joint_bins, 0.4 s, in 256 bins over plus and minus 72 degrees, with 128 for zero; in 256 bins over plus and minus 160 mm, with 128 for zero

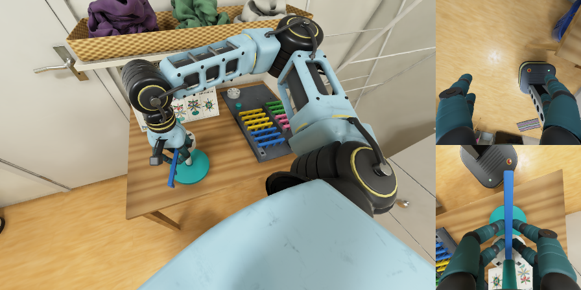R joints 108 39 -95 123 -77 87 -148, 361 -86 212, 2 0 -100, 62 78 2, 6, tips 18 -10 131, 19 12 130, -19 11 130, -19 -11 130. L joints 22 103 -11 123 -74 93 -60, 354 379 236, 0 0 -100, 0 -100 0, 112, tips 19 66 131, 19 -66 131, -19 -66 131, -19 66 131. Torso joints 632. Base. Head -38 54. Camera 111 -44 573, 46 -36 -81, -62 -79 0

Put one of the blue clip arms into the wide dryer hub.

128 128 128 127 128 128 127 0 128 128 128 128 129 128 128 128 128 128 128 128 127 128 129 128 128 128 128 255 128 128 128 128 128 128 128 128 128 128 128 128 128 128 128 128 128 128
